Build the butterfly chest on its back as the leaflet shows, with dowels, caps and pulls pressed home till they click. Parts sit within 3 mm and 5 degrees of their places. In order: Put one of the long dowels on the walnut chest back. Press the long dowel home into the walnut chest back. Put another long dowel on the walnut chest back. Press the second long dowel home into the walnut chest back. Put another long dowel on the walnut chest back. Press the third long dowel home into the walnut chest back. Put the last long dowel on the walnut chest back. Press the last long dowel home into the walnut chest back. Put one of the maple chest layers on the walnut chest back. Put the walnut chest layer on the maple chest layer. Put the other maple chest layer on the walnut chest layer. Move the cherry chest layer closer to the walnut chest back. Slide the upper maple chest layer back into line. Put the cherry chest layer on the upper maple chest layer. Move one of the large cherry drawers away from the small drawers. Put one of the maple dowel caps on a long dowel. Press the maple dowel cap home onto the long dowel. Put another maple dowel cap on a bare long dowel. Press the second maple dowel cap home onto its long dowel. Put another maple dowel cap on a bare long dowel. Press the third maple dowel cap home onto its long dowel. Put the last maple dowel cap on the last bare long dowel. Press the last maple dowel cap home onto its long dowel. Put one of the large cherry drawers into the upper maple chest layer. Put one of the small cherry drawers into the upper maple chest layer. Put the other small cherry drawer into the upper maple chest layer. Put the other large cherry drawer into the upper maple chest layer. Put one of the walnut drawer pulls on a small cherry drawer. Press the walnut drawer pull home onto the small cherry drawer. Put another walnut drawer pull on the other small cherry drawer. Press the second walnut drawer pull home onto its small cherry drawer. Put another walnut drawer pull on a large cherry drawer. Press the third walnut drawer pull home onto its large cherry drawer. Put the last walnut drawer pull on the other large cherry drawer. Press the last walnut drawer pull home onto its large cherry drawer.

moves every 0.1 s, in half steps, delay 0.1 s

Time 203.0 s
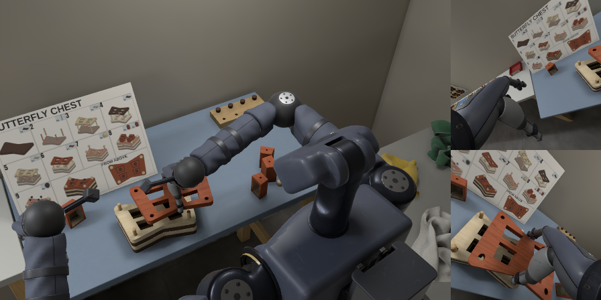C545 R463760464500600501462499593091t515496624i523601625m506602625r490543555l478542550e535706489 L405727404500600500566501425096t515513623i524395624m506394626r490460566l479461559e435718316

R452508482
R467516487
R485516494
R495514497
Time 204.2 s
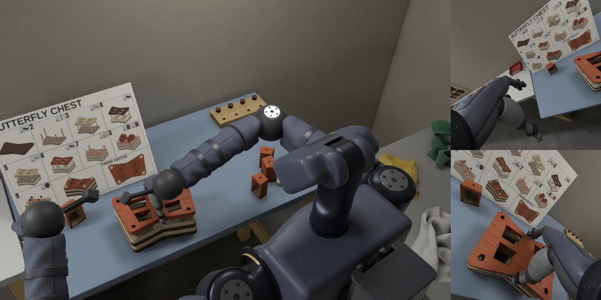C545 R453766460500600501462499593091t515496624i524601625m506602625r490543555l478542550e529710483 L405728404500600500566500425096t515513623i524395624m506394626r490460566l479461559e435718316

R500504500
R500510500e500518502
R502516500e503528506
R502518500e500526502
R500516500
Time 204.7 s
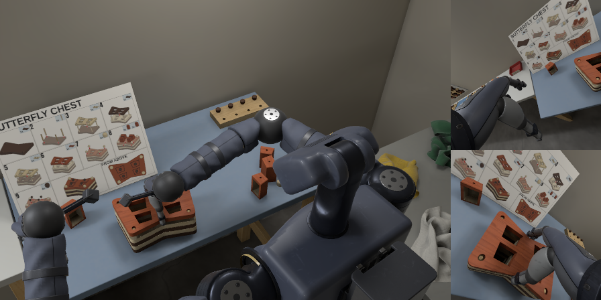C545 R453768460500600501462499592091t515496624i524601625m506602625r490543555l478542550e529714483 L405727404500600500566501425096t515513623i524395624m506394626r490460566l479461559e435718316

R500514500
R500506500
hold
hold
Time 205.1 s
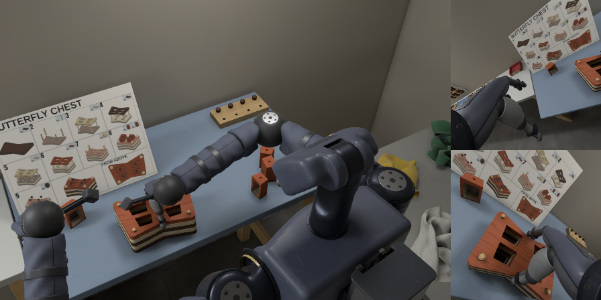C545 R453771460500600501462499593091t515496624i524601625m506602625r490543555l478542550e529716483 L405727404500600501566501425096t515513623i524395624m506394626r490460566l479461559e435719317

R500502500t500522501i500486502m499489500
Rt500507501i500495501m500496500
Rt500499500i500501500m500501500
R502498500t500498500i500502500m500502500
R502490500t500497500i500503500m500503500
R500478500t500497500i500503500
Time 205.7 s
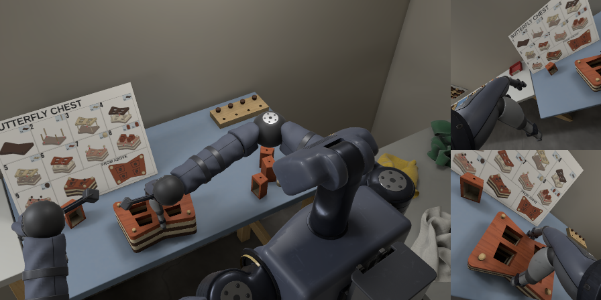C545 R453771460500600501462499592096t515493624i524604624m506604625r490543555l478542550e529715483 L405728404500600500566500425096t515513623i524395624m506394626r490460566l479461559e435719317

R500466500498500500500t500495499i500503499r500498504l500498504
R500462500i500501500r500499503l500499503
R500474502i500499500r500498507l501498506
Rr500499504l501499503
